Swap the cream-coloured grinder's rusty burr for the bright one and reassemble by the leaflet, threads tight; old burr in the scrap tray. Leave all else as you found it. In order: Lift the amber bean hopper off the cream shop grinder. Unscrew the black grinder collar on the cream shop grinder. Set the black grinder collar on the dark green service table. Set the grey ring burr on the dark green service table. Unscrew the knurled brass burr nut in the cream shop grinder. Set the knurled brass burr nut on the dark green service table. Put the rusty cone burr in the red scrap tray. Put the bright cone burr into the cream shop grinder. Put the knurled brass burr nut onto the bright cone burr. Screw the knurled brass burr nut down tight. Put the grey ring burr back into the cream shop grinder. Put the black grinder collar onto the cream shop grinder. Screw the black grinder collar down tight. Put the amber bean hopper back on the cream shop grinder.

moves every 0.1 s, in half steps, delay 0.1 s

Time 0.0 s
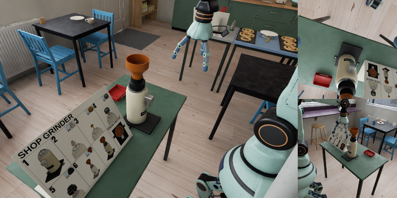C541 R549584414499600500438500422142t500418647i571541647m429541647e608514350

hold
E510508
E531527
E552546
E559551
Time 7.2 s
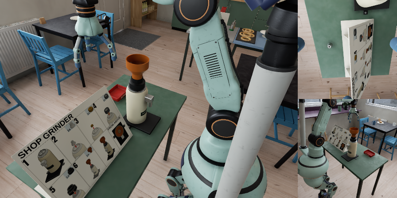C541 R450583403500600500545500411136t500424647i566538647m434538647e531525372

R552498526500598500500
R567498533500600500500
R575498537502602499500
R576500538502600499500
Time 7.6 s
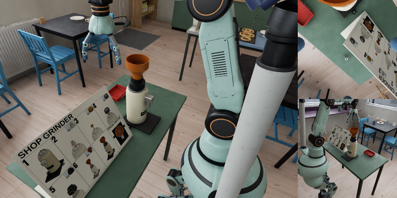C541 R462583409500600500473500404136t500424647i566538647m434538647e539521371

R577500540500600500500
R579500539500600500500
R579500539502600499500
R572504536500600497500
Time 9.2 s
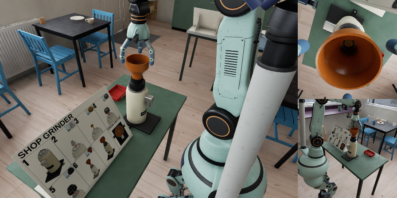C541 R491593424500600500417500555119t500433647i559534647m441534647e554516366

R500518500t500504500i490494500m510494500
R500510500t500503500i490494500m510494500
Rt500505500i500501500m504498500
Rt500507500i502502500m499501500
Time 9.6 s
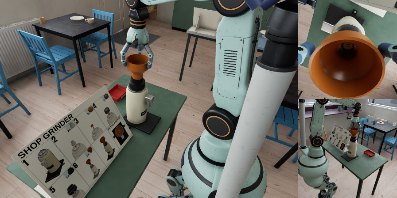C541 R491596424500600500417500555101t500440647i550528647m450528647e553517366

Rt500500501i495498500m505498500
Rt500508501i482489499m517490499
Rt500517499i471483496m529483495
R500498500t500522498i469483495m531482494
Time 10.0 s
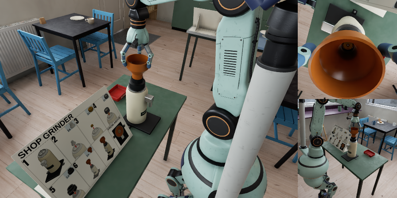C541 R491596424500600500417500555098t500441647i550528647m451527647e553517366

R500494500
R500484500
R500476500
R500468500
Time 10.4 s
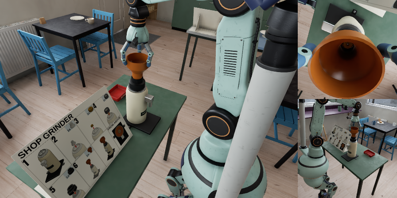C541 R491594424500600500417500555097t500442647i549527647m452527647e553516366

R500464500
R502474499
hold
hold
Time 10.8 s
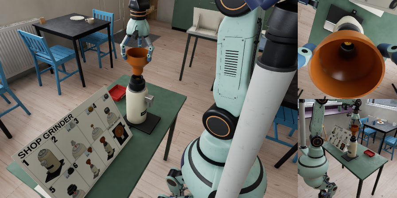C541 R491588424500600500417500555097t500442647i549528647m452527647e554516365

hold
R494500465
R488498427i470485494m530482494
R485496399
R483498383
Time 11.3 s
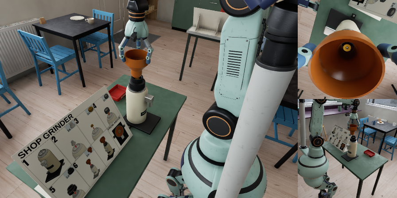C541 R490588416500600500417500555097t500442647i549528647m452527647e557515362

R481500377
R481500377
R481498374
R481498374
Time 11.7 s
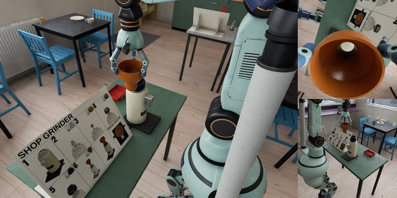C541 R486588390500600501417500555097t500442647i548528647m451526647e566514358

R481500377
R481506377
R481518377
R482534382
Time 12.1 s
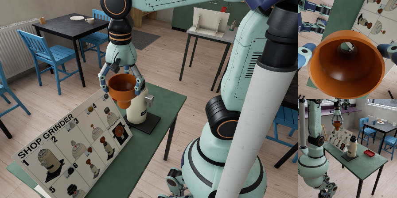C541 R482589363500600501417500555097t500442647i548528647m451526647e568514361

R482558396
R486584411i471484495m530481494
R488604434498500501500
R494616455
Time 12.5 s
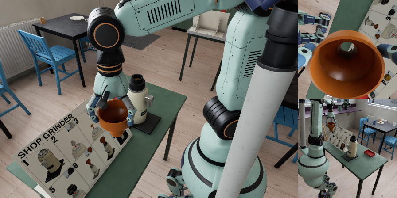C541 R479601340501600501417500555097t500442647i548528647m451526647e559515361

R497622475
R499624488
R500624497
R501626502
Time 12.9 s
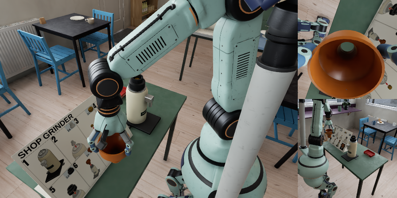C541 R478627333500600501417500555097t500442647i548528647m451526647e547517357

R500626503
R500620500
R500596500
R501570502
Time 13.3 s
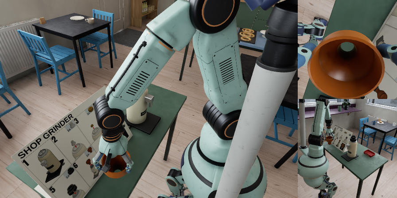C541 R478654333501600500417500556097t500442647i548528647m451526647e529524353

R502544503498500501500
R501524502
hold
R500502500
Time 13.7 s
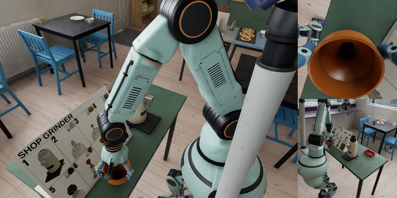C541 R478665333500600500417500556097t500442647i548528647m451526646e521529351

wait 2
Rt500511500i485491499m515490499
R500500500t500501500i500500501m500500501
R500498500t500498500i502501500m498501500
R500492500t500496500i503502500m497502500
R500476500t500490500i509505500m492505500
R500462500t500490500i510506500m490507500
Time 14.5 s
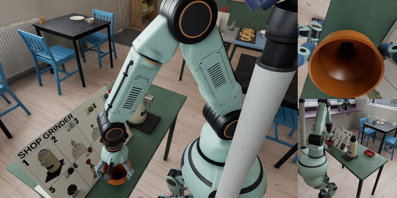C541 R478664333500600500417500556103t500439647i551529647m449528647e522528351

R500454500t500494500m493506500
R500456500t500499499i503502499
R500472500
Rt500501500
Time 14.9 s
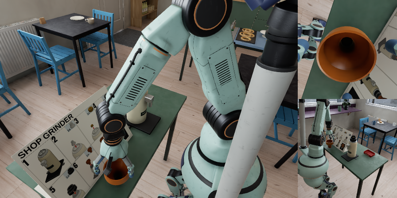C541 R478655333500600500417500555123t500430647i560535647m440534647e529524353

hold
hold
R500462500500534500500t500507500i494497500m504498499
R500420500501568502500t500512500i489494501m509495500
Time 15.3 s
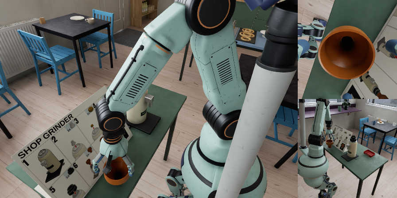C541 R478654333500600500417500555122t500431647i560535646m440534647e529524353

R501392504501580502500i489493500m510495500
R502380509502582499500t500507500i490494500m510494500
R503378528502582499500t500504500i492495500m510494500
R507388552500582500500t500504500i496497500m504498500
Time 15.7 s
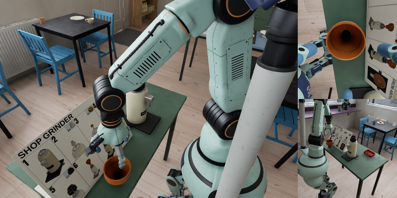C541 R478632334499600500459500591098t500443647i548528647m450529647e545518357

R511410582500582500500t500506500i497498500m504498500
R516432605500582497500t500498500i496498500m504498500
R517460620500582497500t500505500i486492498m514492498
R517480627502582499500t500499500i499500500m501499500
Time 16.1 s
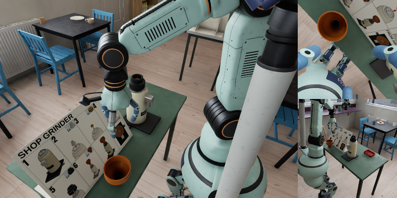C541 R480612351500600499520501598086t500447647i543525647m456525647e560515361

R519492630503582500500t500511499i491495499m509494499
R521498632504582499500t500502500i507504501m494503501
R519502630503582498500
R519502633502582499500
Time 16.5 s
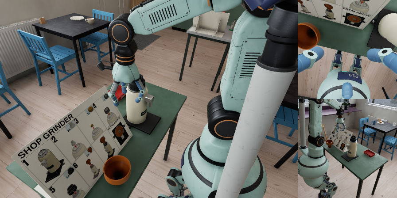C541 R484609378499600499573501568071t500453646i536521646m464521646e563515360

R521502632503580498500m497502500
R519502630504582499500
R519504626504582499500
R516508612503582498500
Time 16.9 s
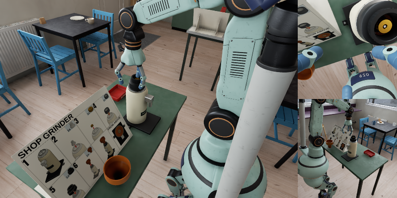C541 R488609407500600499599501512082t500451647i543525647m458524647e556516363

R512524576503582498500
R506536538504576499500
R502528513503548500500
hold
